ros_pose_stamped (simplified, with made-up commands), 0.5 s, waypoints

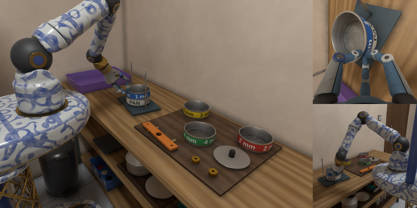R 532 153 94, 52 -27 -81, -71 38 -59, 5, tips 0 -16 147, 8 5 145, -4 5 145. Base. Camera -156 -725 553, 66 61 -43, 69 -72 3
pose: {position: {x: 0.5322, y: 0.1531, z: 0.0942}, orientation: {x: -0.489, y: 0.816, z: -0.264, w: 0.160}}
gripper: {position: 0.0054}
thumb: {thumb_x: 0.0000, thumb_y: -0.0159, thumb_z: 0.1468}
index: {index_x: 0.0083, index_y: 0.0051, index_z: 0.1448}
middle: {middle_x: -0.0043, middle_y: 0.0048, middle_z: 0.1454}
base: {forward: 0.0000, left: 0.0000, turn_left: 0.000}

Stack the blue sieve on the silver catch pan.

pose: {position: {x: 0.5324, y: 0.1532, z: 0.0961}, orientation: {x: -0.489, y: 0.815, z: -0.265, w: 0.161}}
gripper: {position: 0.0110}
thumb: {thumb_x: 0.0000, thumb_y: -0.0197, thumb_z: 0.1472}
index: {index_x: 0.0114, index_y: 0.0063, index_z: 0.1451}
middle: {middle_x: -0.0064, middle_y: 0.0061, middle_z: 0.1454}
base: {forward: 0.0000, left: -0.0002, turn_left: 0.000}
